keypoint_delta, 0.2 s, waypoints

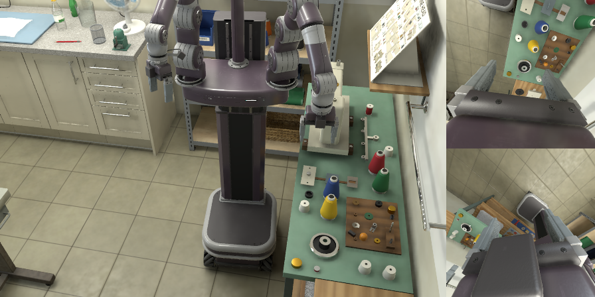R -267 936 1347, -5 99 -13, -62 7 78, 94. L 283 1025 1174, 0 100 0, 99 0 -12, 94. Base. Camera 1418, -3 67 74, 100 4 0

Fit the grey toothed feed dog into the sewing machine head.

R499500500501500500501500500 L499500500501500500501500500 B495518473
